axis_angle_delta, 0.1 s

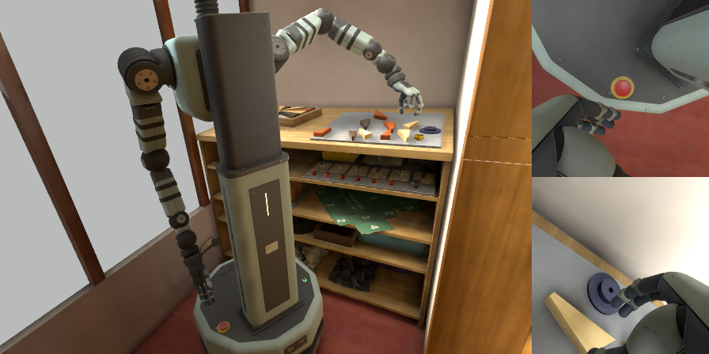R -167 -659 873, -2 0 -100, -100 -9 2, 45, tips 12 11 105, 20 68 106, 5 68 105, -9 34 55. L -79 202 419, -92 0 -39, -39 -1 92, 81, tips 13 10 103, 18 -89 104, 3 -90 105, -11 -90 102. Base. Camera -821 359 1144, 80 -45 -40, -53 -84 -10

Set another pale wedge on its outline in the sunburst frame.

right position: 0.0 -0.1 -0.3; rotation: 0.10 0.02 0.99 0.2; gripper: 4.3; thumb: 0.0 0.2 0.0; index: 0.0 -0.1 0.0; middle: 0.0 -0.2 0.0; ring: 0.0 0.0 0.0
left position: 0.0 0.0 0.0; rotation: 0.65 0.76 0.03 0.1
base: 0.0 0.0 0.0
